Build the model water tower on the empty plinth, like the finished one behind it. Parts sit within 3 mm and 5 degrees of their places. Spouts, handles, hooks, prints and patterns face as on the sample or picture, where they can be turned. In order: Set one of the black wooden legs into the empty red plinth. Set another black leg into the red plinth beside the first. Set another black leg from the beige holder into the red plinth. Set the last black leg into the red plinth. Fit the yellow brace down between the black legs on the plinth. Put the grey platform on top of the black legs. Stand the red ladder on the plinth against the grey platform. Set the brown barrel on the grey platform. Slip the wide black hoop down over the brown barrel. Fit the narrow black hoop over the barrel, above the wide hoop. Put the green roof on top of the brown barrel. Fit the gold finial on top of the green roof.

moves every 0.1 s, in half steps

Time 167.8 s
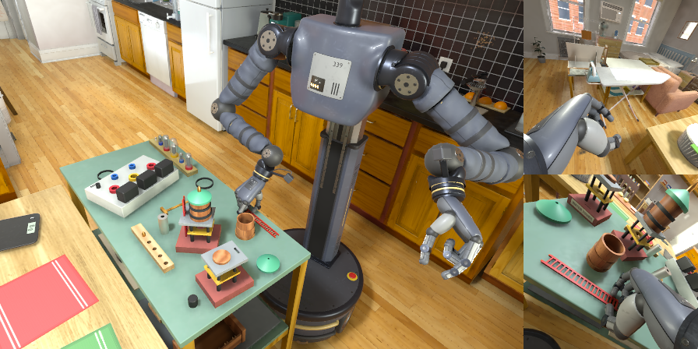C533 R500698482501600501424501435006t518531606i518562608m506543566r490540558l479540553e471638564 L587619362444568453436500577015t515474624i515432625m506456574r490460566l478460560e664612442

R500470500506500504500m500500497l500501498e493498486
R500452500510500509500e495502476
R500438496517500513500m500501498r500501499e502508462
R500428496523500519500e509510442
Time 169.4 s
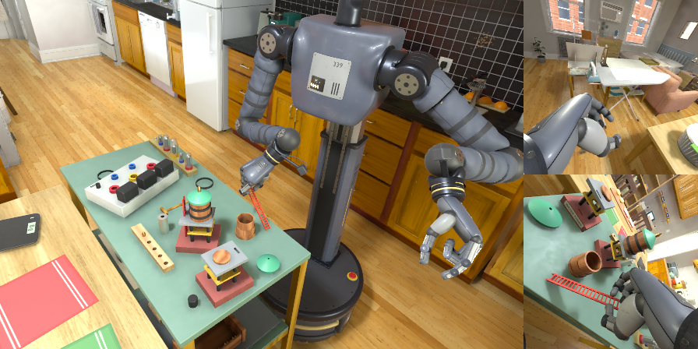C533 R500673482478594527424501435007t518531606i518562608m506545562r490542556l478542551e495650556 L587619362444568453436500577015t515474624i515432625m506456574r490460566l478460560e664612442

hold
R500492502e510502503
R500480502e516504501
R502462500e524506493
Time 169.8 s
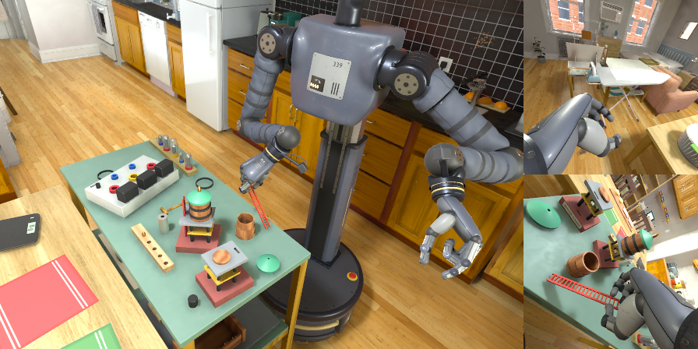C533 R499671483478594527424501435007t518531606i518562608m506545562r490542556l478542551e497650556 L587619362444568453436500577015t515474624i515432625m506456574r490460566l478460560e664612442

R502448498e549510491
R500440500e575514490
R500438500e585512485
R500438500e582506477
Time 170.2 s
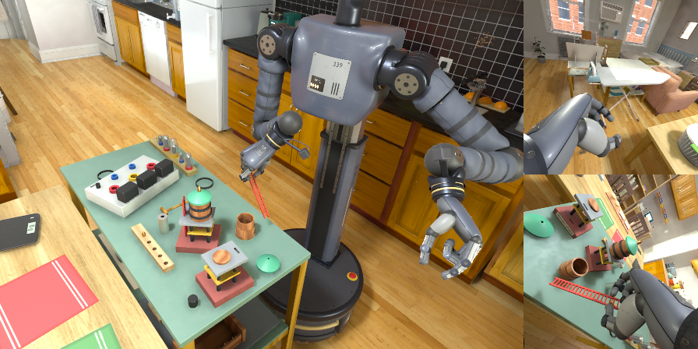C533 R500658482479594527424501435007t518531606i518562608m506545562r490542556l478542551e510652553 L587619362444568453436500577015t515474624i515432625m506456574r490460566l478460560e664612442

R500444500e574502474
R500458502e553500479
R500474502e531500486
R500488500e512500493
